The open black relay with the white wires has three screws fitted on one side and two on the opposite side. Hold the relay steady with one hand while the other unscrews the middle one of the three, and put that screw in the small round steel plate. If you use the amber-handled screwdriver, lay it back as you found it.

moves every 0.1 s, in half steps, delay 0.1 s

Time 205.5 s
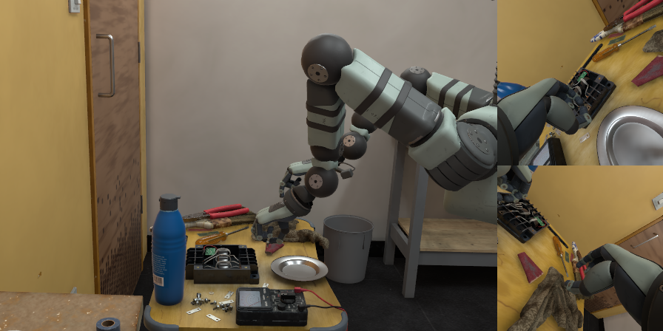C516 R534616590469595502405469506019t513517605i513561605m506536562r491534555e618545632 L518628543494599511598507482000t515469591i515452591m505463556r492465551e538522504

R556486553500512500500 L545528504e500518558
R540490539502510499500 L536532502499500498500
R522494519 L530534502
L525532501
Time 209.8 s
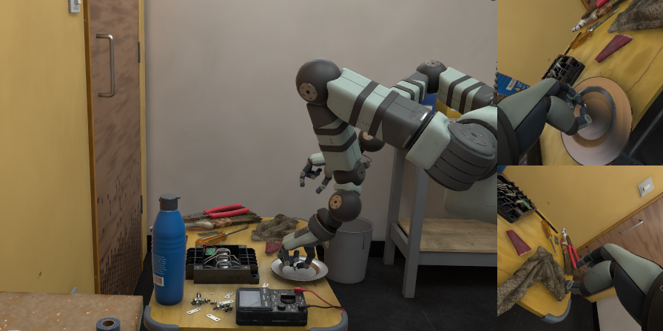C516 R547613602470595506406469515019t513517605i513561605m506536562r491534555e629541639 L532643544498600509598503480001t514471591i516452590m505463554r492464548e538535527

Lt500507500i498491501m500501504r500501504
Li498494500m500500505
Lt500503500i499497500m500500505r500501504
Lm500500505r500501504
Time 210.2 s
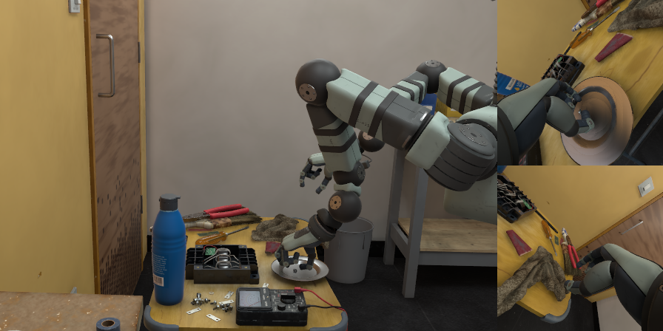C516 R547613602470595505406469515019t513517605i513561605m506536562r491534555e629541639 L532644544499600509598503481012t514478591i514443591m505463558r492465551e538535527

hold
hold
L502496501r500500501
L502488499
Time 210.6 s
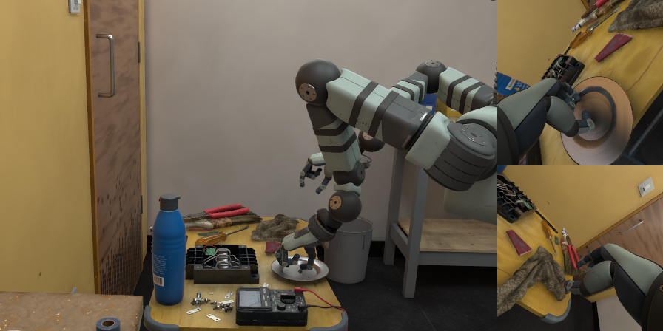C516 R547613602470595506406469515019t513517605i513561605m506536562r491534555e629541639 L532643544499600509598503481012t514478591i514443591m505463562r492466555e538535527

L502480499
L499470502
L493460506
L485452513
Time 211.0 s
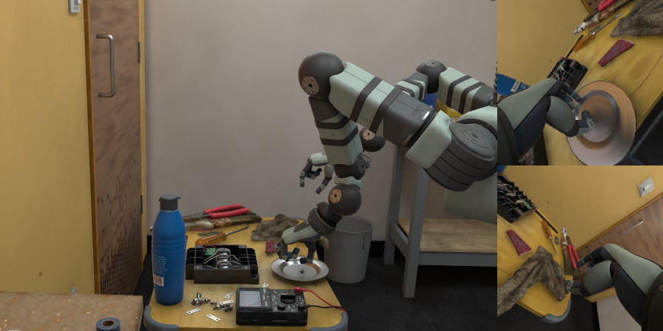C516 R547613602470595505406469515019t513517605i513561605m506536562r491534555e629541639 L532639545498600509598503480012t514478591i514443591m505463562r492466555e539531526

L477450521
L479462521
L489480511
hold
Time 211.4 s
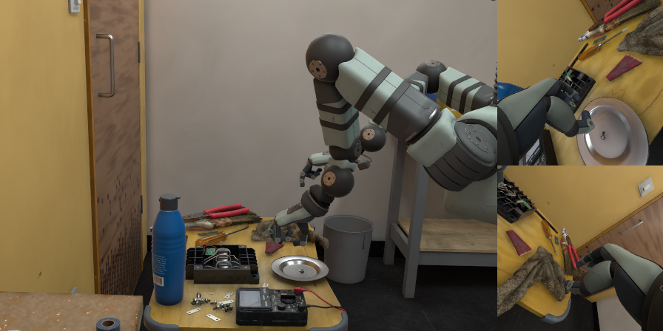C516 R547613602470595506406469515019t513517605i513561605m506536562r491534555e629541639 L528630548499600509598503480012t514478591i514443591m505463562r492466555e541522518

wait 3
Li500500501
Lt500503504i499496506m500500505r500501502
Lt500512511i500485512m499497520r500502513
Lt501524513i501474512m498477537r499490535
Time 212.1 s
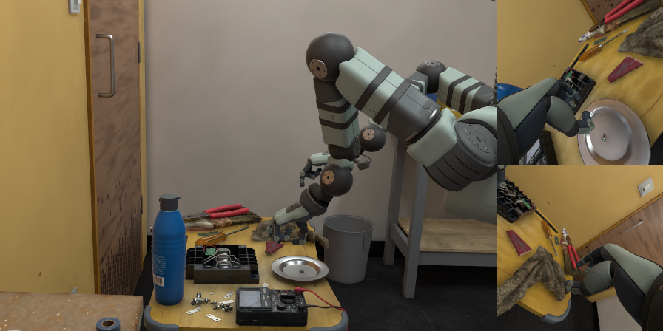C516 R547613602470595506406469515019t513517605i513561605m506536562r491534555e629541639 L527630549499600509598503480015t514480593i514441595m505464565r492466556e541522517

Lt500527509i504474507m499457538r498458545
Lt499522502i503483501m499450523r498444533
Lt498511499i503493499m500470507r499453513
Lm500483500r500479500
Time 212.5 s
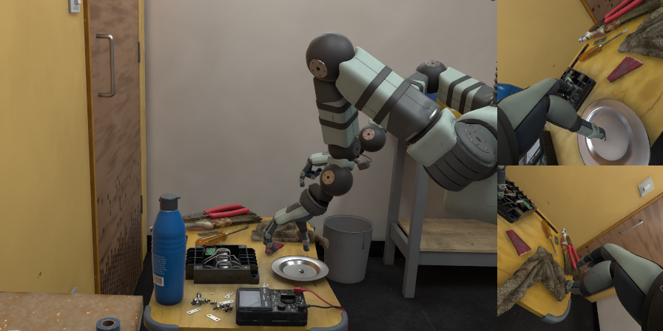C516 R547613602470595506406469515019t513517605i513561605m506536562r491534555e629541639 L527630549499600509598503480079t514508604i517412604m503420606r490425604e541522517

Lr500492499
Lt500501500
L499496502501502502500t500493501i500502501m500504500r500502499
L491492511501506504500t500490501i500506501m500509499r500507499
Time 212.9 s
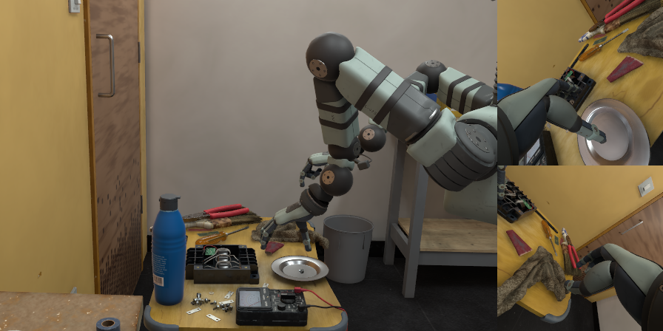C516 R547613602470595506406469515019t513517605i513561605m506536562r491534555e629541639 L527630549498600509598503480081t513510603i518411604m504411606r490411603e541522517

L477484527502512506500t500487501i500509501m500511500r500510500
L461476546500520508500i500510501m500511500r500510500
L446470559501526512500i500510500m500510500r500511500
L432474561502530514500i500511500m500511500r500511500
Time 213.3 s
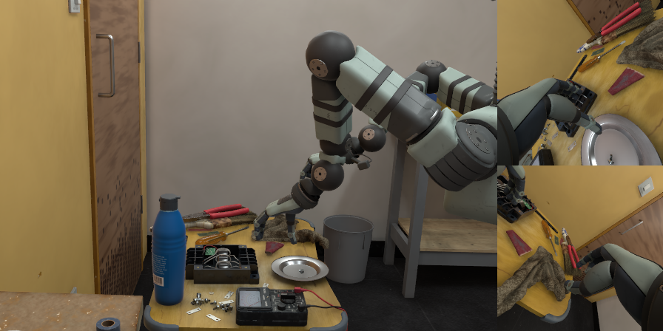C516 R547613602470595506406469515019t513517605i513561605m506536562r491534555e629541639 L521627556495599510595508470062t513497607i518421606m504423605r490423602e541521514

L425482559502532514500t500498498i500510500m500510500r500511500
L419494552502534516500t500494499i500509500m500505500r500505500
L415498547504536515500t500491500i500504500m500504500r500504500
L417502544504534515500t500499500
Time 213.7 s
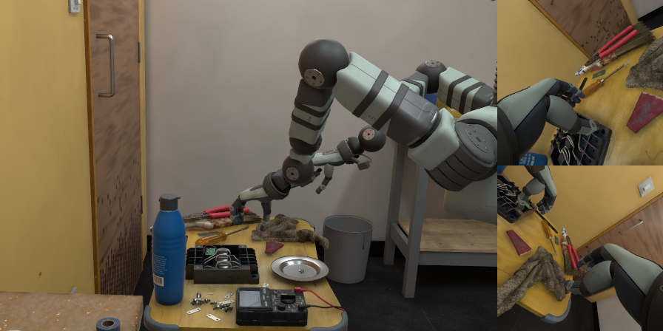C516 R547613602470595505406469515019t513517605i513561605m506536562r491534555e629541639 L504624568487598514584518450047t513493604i518433606m504433605r490433602e537524507

L421506543502530516500t500495500i500504499m500504499
L434516539501524512500t500499500i500501500m500501500
L448522536502516508500t500499500i500501500
R502498499 L463530529501508504500t500495500i500502500m500501500
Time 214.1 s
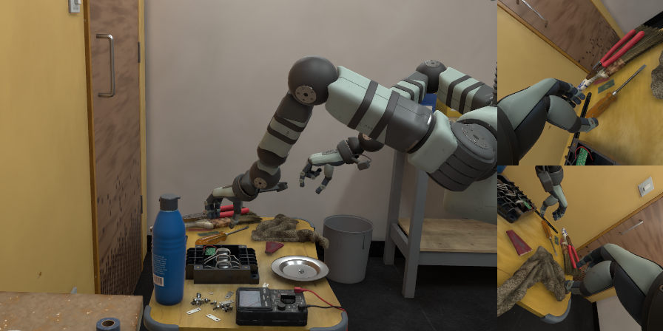C516 R547613602470595506406469515019t513517605i513561605m506536562r491534555e629541639 L488626576481597518571526435040t513489605i518436605m504436605r490435602e533532506

L475530524501504502500t500498500i500499500m500499500e488542524
L486524516t500498500i500499500
L492514508i500499500
L499504504
